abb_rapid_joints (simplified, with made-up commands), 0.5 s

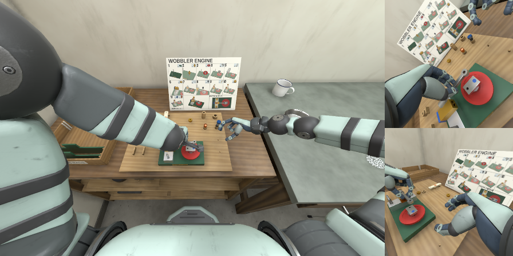R joints 139 55 18 120 -3 -16 -30, 444 -140 140, -26 67 -70, 94 35 0, 44, tips 12 11 104, 20 68 105, 5 68 105, -8 34 55. L joints 153 -7 40 132 29 11 29, 412 32 121, -1 -4 -100, -100 7 1, 4, tips 13 -31 105, 20 -48 105, 5 -47 106, -8 -36 47. Torso joints 751. Base. Head 0 53. Camera 128 -3 596, 60 0 -80, 0 -100 0
T_ROB_R: MoveAbsJ [139.3,55.3,18.5,120.4,-3.2,-15.9,-30.0], v10, fine, tool0;
T_ROB_R: g_MoveTo 44.3;
T_ROB_R: Set_thumb [12.3,10.8,104.5];
T_ROB_R: Set_index [19.8,67.7,105.3];
T_ROB_R: Set_middle [5.3,67.8,105.4];
T_ROB_R: Set_ring [-8.2,33.8,55.3];
T_ROB_L: MoveAbsJ [152.7,-6.6,40.0,132.3,29.5,11.3,29.1], v10, fine, tool0;
T_ROB_L: g_MoveTo 3.5;
T_ROB_L: Set_thumb [12.8,-31.4,104.5];
T_ROB_L: Set_index [20.1,-48.2,104.9];
T_ROB_L: Set_middle [4.9,-46.8,105.5];
T_ROB_L: Set_ring [-8.5,-35.8,46.9];
Set_torso [751.0];
Set_base [0.0,0.0,0.0];
Set_head [-0.1,52.7];

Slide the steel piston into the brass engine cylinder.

T_ROB_R: MoveAbsJ [139.5,55.3,18.5,120.5,-3.2,-15.8,-29.9], v10, fine, tool0;
T_ROB_R: g_MoveTo 43.9;
T_ROB_R: Set_thumb [12.5,10.3,104.5];
T_ROB_R: Set_index [20.2,67.5,105.3];
T_ROB_R: Set_middle [5.2,68.6,105.4];
T_ROB_R: Set_ring [-8.2,33.6,55.0];
T_ROB_L: MoveAbsJ [144.8,-11.0,41.6,129.9,32.5,17.2,32.3], v100, fine, tool0;
T_ROB_L: g_MoveTo 0.0;
T_ROB_L: Set_thumb [14.0,-43.3,100.6];
T_ROB_L: Set_index [19.1,-43.1,103.2];
T_ROB_L: Set_middle [4.6,-40.3,102.1];
T_ROB_L: Set_ring [-8.4,-35.8,46.8];
